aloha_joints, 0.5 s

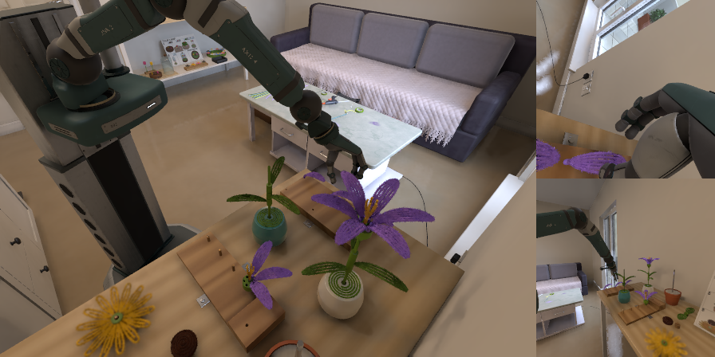R joints -16 57 77 6 -27, 740 195 940, 18 -23 -96, 80 61 0, 41, tips 15 19 124, 24 74 125, 7 76 125. Torso joints 729. Base. Camera 823 -403 1443, -35 66 -66, 88 47 -1
[-0.282, 0.999, 1.347, 0.096, -0.468, 0.43, 0.015, 0.019, 0.124, 0.024, 0.074, 0.125, 0.007, 0.076, 0.125, 0.729, 0.000, 0.000, 0.000]

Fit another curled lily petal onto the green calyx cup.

[-0.258, 1.045, 1.361, 0.038, -0.456, 0.30, 0.015, 0.024, 0.124, 0.023, 0.070, 0.125, 0.006, 0.072, 0.124, 0.729, 0.000, 0.000, 0.000]
